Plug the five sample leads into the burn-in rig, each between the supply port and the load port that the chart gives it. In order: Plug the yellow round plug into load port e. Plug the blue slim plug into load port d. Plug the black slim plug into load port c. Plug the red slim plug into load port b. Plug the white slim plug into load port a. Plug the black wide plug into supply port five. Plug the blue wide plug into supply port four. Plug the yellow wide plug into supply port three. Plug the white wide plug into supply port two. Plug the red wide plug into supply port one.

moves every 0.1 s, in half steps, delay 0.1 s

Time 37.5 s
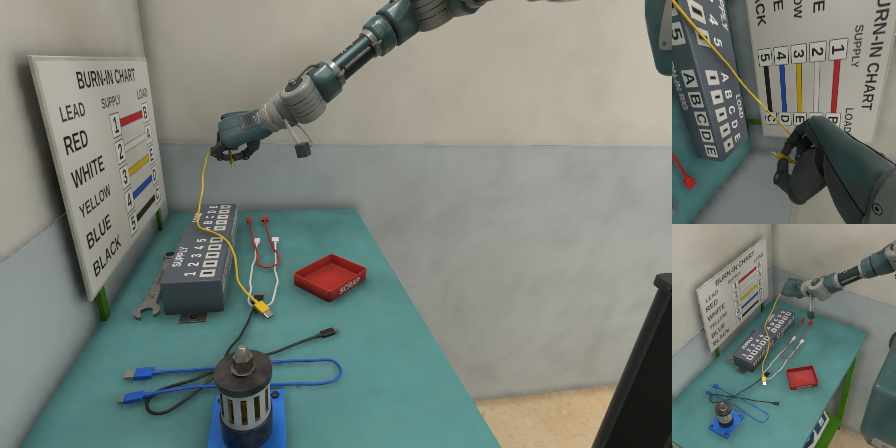C523 R445552461459569559414491451000t518537606i519554608m507545563r490543555l478542551e547467464

R489542509502540501500
R491546505502538501500
R496554502502530501500
R498558499502522501500
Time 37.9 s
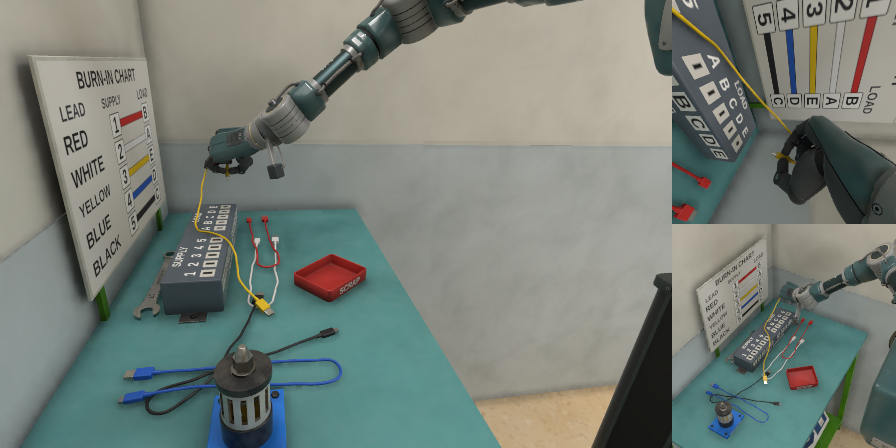C523 R443561464477569569403490477000t518537606i519554608m507545563r490543555l478542551e538474456

R503552500500512500500t502512493i503488493
R504540498t501508496i501492496
R504522498t501506496i501494496m500501499
hold
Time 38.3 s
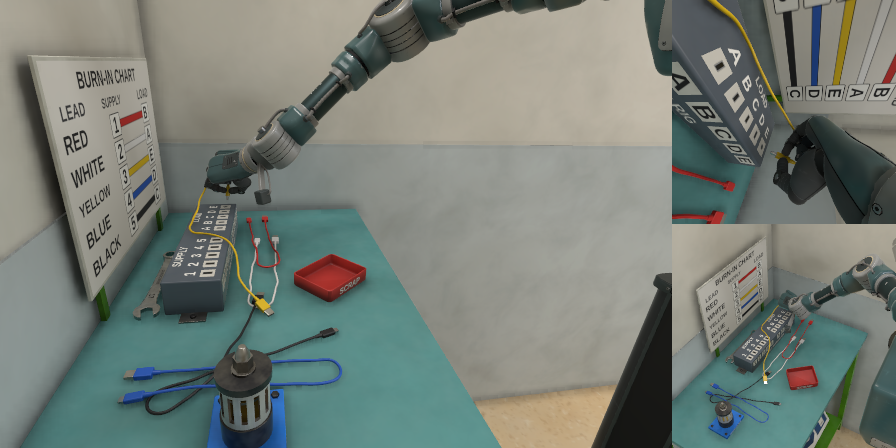C523 R443572464484568571401490487000t519536606i519554608m507545563r490543555l478542551e533483448

hold
Rt500506497i501494497
hold
hold
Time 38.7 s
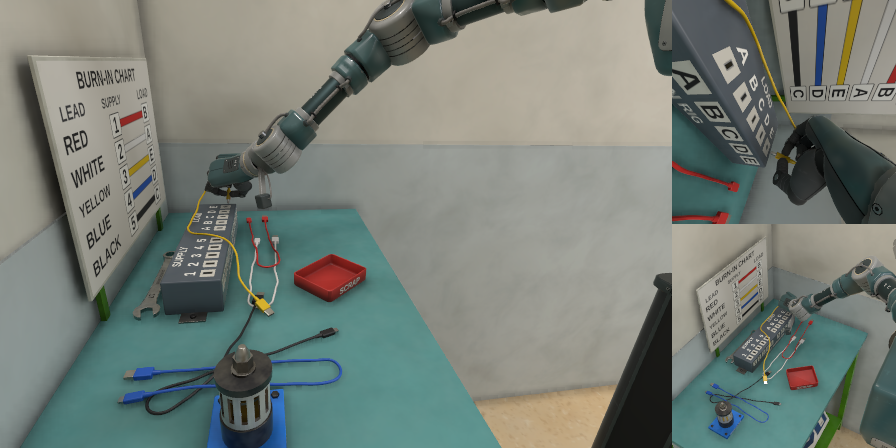C523 R443573464484568571401490487000t519536606i519554607m507546562r490543555l478542551e533483448

R503496497
R503494497
hold
R501496498
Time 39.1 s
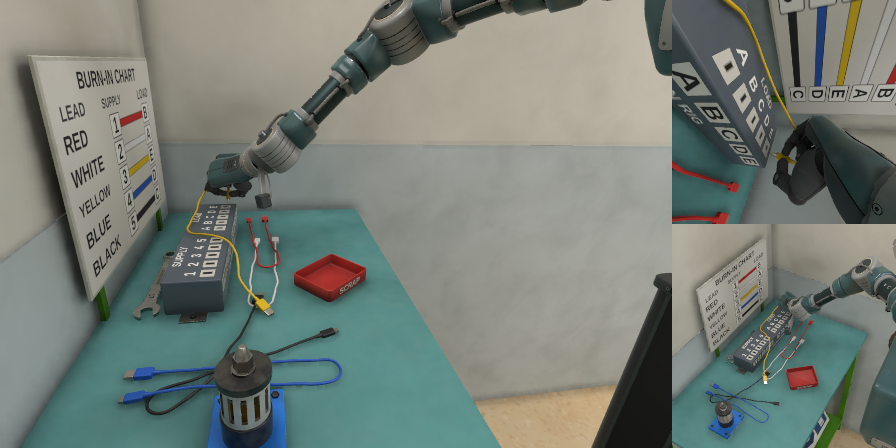C523 R443572464484568571401490487000t519536606i519554608m507546562r490543555l478542551e533483448

hold
hold
R505502494505500497500
R508506491508498494500
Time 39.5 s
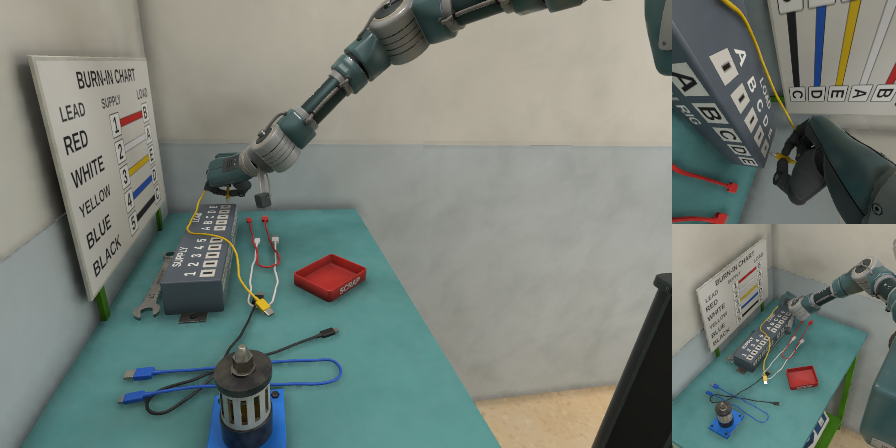C523 R442572464484568571401490487000t519536606i519554608m507546562r490543555l478542551e533483448

R506506490
R504504495501500498500
R503502497
R503502497
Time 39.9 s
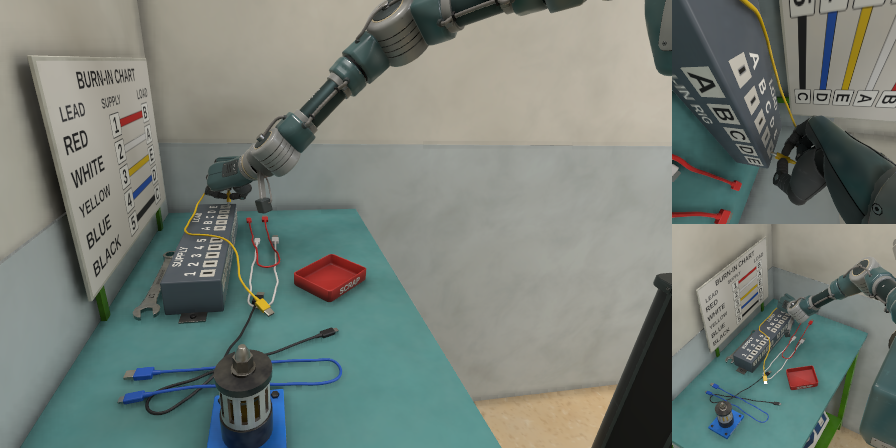C523 R443574463485566573401494486000t519536606i519554608m507546562r490543555l478542551e532484447

hold
hold
R503496500
R502494501503500500500
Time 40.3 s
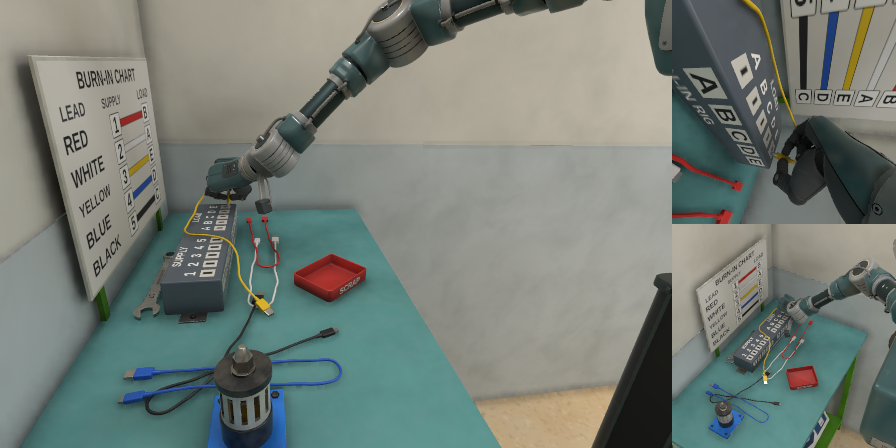C523 R443574463485566573401494486000t518536606i519554608m507546562r490543555l478542551e532484447

R501490498507500501500e488498490
R502490494513500503500e490500487
R501494490520500504500
R501500490529502503500
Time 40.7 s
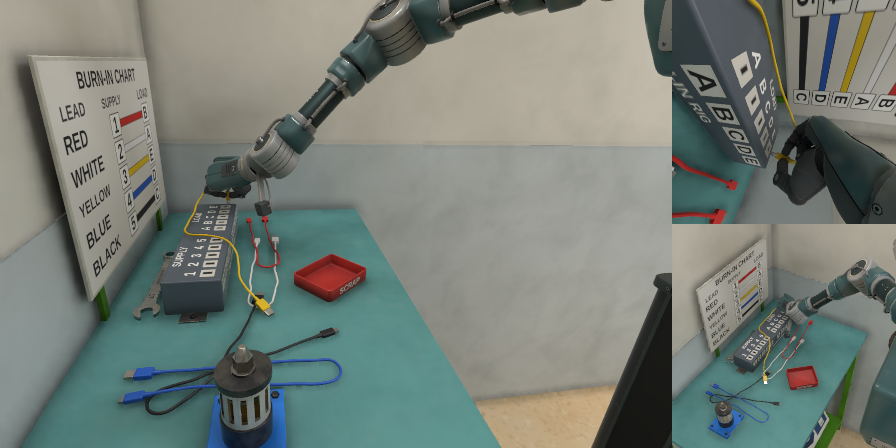C523 R443572463484561577401493485000t518536606i519554608m507546562r490543555l478542551e531483446

R499502489533502504500
R500500487535500505500
R502502488532500506500
R502502491527500505500e495542465
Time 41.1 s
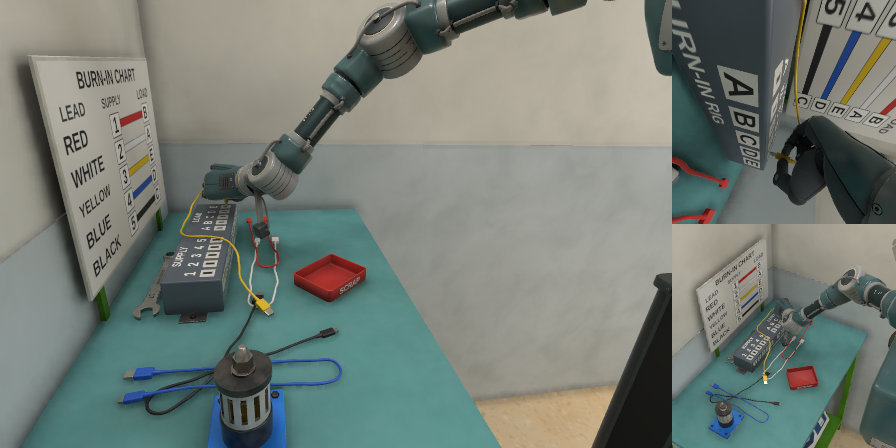C523 R442572461483541589401493484000t518536606i519554608m507546562r490543555l478542551e528489438

R502502494522500502500
R505502497514500502500
hold
hold
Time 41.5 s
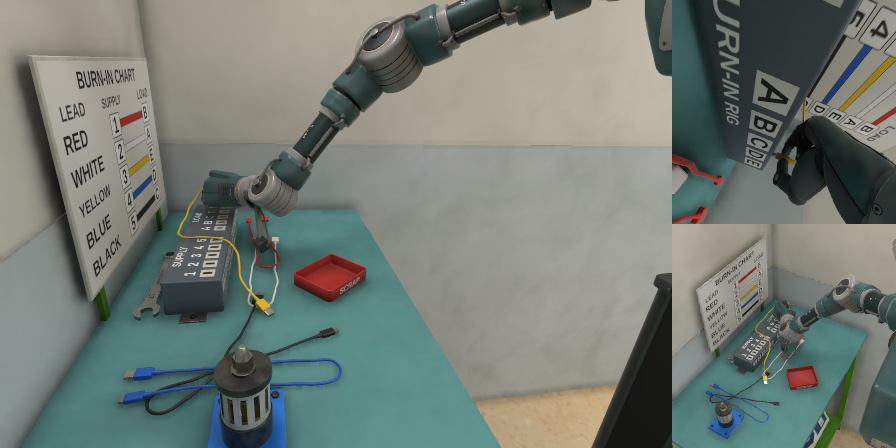C523 R442572460482529594402494483000t518536606i519554608m507546562r490543555l478542551e527495433

hold
hold
R500496497
hold
hold
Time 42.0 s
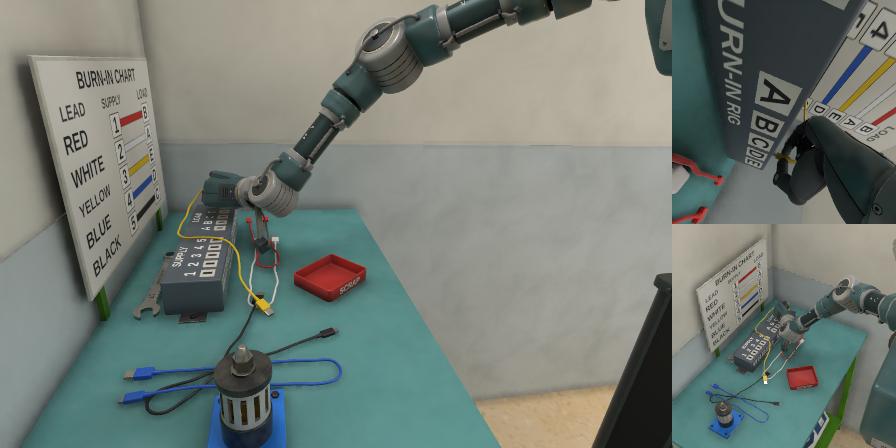C523 R442572460482529594402494483000t518536606i519554608m507546562r490543555l478542551e527495433

R503498497
R503500497
hold
R504502498
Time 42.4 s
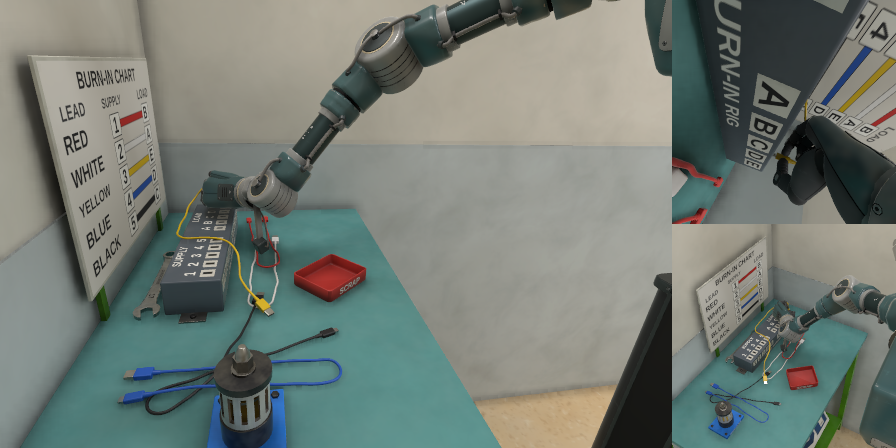C523 R441572460482529594402494483000t518536606i519555608m507546562r490543555l478542551e527495432

hold
Ri502492495m500500501
Rt501508496i502491494
Rt501510495i502490493
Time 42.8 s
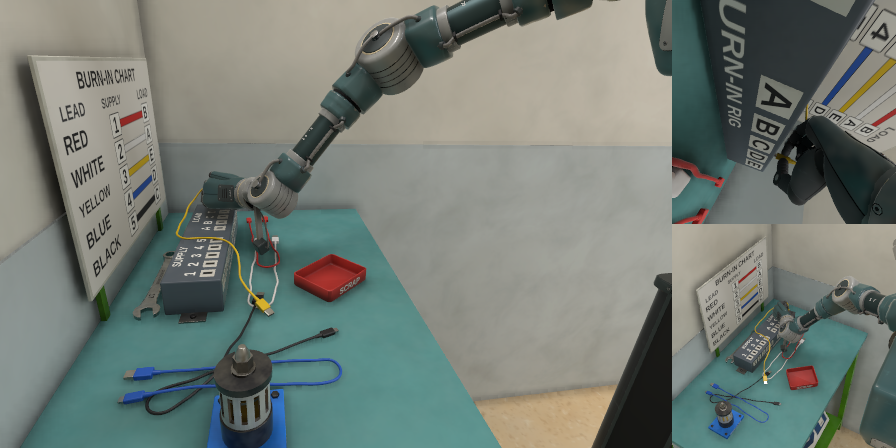C523 R441573460482529594402493483000t518536606i519555608m507546562r490543555l478542551e527496432

Rt501511494i502488492
Rt501513493i502487491
Rt501514492i502486490
hold
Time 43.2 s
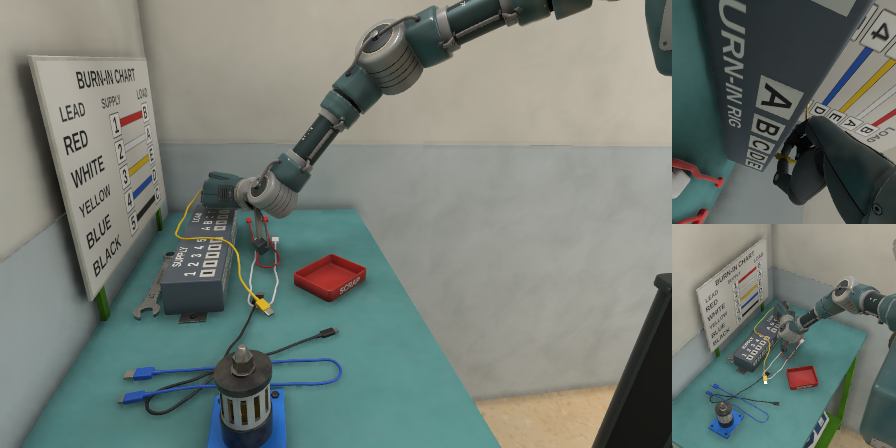C523 R441573460482529594402493483000t518536606i519555608m507546563r490543555l478542551e527496432

R503500500497500500500
R504504498493500499500
R504506498488500498500
R504508498484500497500
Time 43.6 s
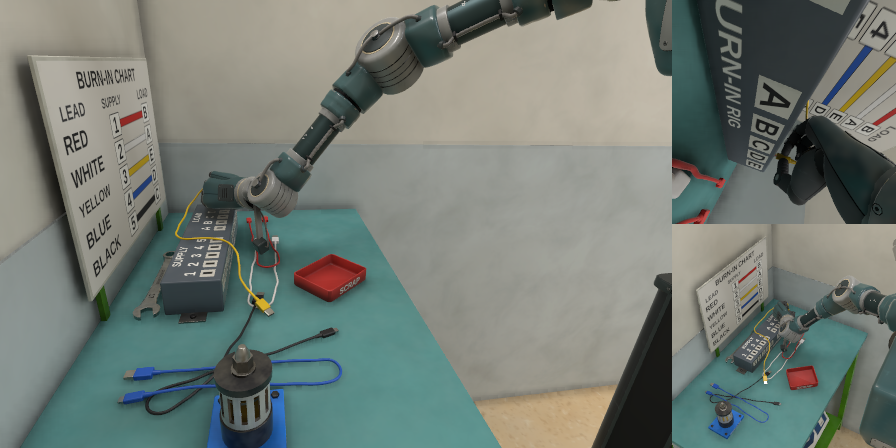C523 R442573460482532593402493484000t518536606i519555608m507546563r490543555l478542551e527495433

R505508497487500497500
R507510495
R507512495
R507510495498500499500
